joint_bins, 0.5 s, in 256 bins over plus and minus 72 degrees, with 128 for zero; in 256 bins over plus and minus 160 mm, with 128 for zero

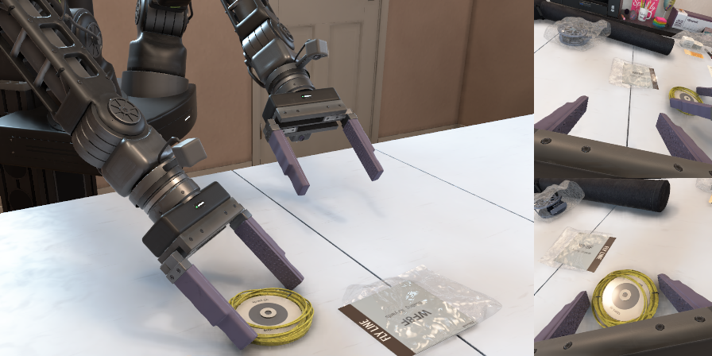R joints -97 -34 -137 99 37 6 90, 558 -602 19, 75 -13 -64, -17 -98 0, 110. L joints -54 66 -14 73 127 0 52, 593 -371 85, 57 -61 -56, -73 -68 0, 110. Torso joints 529. Camera 708 -1130 388, -26 89 -37, 96 28 1

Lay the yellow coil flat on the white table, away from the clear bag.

128 128 128 128 128 128 128 218 128 128 128 128 128 128 128 255 128
